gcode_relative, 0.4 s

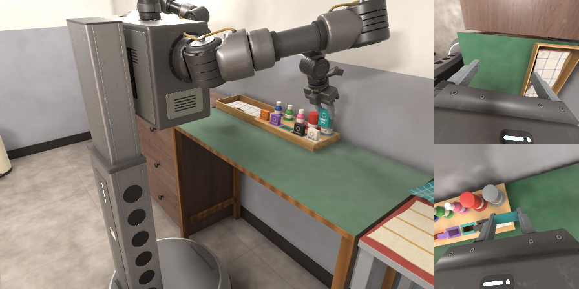R 583 -270 142, 47 -2 -88, -5 -100 0, 44. L 437 316 167, 1 0 -100, 99 -16 1, 110. Base. Camera -369 -887 547, 53 72 -44, 80 -60 -2

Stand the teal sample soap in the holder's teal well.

T1 G91 G1 X-7.3 Y85.2 Z2.2 A0.0 B0.0 C1.2 S41.3
